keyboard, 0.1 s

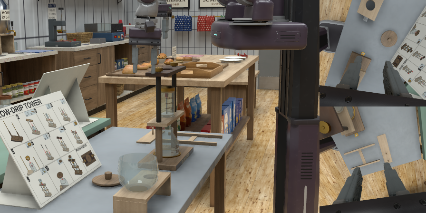R -4 84 2035, 0 100 -1, -91 0 42, 44. L -48 163 1528, -5 100 2, -100 -5 3, 44. Base. Camera 527, 0 18 98, 100 1 0

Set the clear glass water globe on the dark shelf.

R> a4 r1 w10 q3 L> a5 f9 s22 q4 x10
